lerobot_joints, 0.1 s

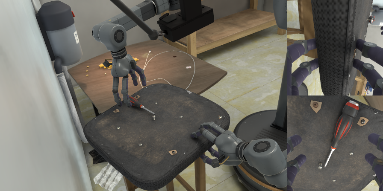R joints 71 57 -72 60 -96 92 -18, 675 -447 285, -10 5 -99, -94 -34 8, 126, tips 22 -73 176, 22 72 176, -22 72 176, -22 -72 176. L joints 39 15 -51 49 -69 66 -100, 648 -111 167, -11 -90 -42, -5 -42 91, 63, tips 22 45 175, 22 -37 175, -22 -36 175, -22 45 175. Torso joints 526. Camera 1243 319 873, -53 -65 -54, -71 69 -14
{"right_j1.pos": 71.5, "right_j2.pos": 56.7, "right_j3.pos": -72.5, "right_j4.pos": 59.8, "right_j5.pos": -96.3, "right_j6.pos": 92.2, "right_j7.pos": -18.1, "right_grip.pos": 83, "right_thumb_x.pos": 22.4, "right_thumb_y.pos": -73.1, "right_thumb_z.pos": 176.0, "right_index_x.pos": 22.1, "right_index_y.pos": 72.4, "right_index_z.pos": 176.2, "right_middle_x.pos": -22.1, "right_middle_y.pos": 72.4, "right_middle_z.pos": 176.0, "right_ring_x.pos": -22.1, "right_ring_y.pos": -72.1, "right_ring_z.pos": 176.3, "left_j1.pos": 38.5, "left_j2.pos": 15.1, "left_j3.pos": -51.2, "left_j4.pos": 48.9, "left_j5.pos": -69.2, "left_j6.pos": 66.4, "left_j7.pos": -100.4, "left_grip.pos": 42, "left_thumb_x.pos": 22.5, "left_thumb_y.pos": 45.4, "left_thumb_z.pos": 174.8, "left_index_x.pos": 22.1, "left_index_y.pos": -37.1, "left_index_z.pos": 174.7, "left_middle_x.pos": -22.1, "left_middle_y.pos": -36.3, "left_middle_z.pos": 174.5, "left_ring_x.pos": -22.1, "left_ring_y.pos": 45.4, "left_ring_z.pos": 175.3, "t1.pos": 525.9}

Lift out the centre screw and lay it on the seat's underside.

{"right_j1.pos": 71.1, "right_j2.pos": 56.9, "right_j3.pos": -72.4, "right_j4.pos": 61.8, "right_j5.pos": -96.4, "right_j6.pos": 91.0, "right_j7.pos": -24.2, "right_grip.pos": 74, "right_thumb_x.pos": 22.4, "right_thumb_y.pos": -67.6, "right_thumb_z.pos": 176.0, "right_index_x.pos": 22.1, "right_index_y.pos": 61.3, "right_index_z.pos": 176.2, "right_middle_x.pos": -22.1, "right_middle_y.pos": 60.8, "right_middle_z.pos": 176.1, "right_ring_x.pos": -22.1, "right_ring_y.pos": -60.5, "right_ring_z.pos": 176.3, "left_j1.pos": 39.0, "left_j2.pos": 15.3, "left_j3.pos": -51.7, "left_j4.pos": 49.1, "left_j5.pos": -70.0, "left_j6.pos": 66.4, "left_j7.pos": -100.0, "left_grip.pos": 32, "left_thumb_x.pos": 22.3, "left_thumb_y.pos": 13.8, "left_thumb_z.pos": 166.1, "left_index_x.pos": 23.1, "left_index_y.pos": 5.2, "left_index_z.pos": 159.5, "left_middle_x.pos": -21.1, "left_middle_y.pos": 5.9, "left_middle_z.pos": 156.5, "left_ring_x.pos": -22.1, "left_ring_y.pos": -3.4, "left_ring_z.pos": 160.3, "t1.pos": 525.8}
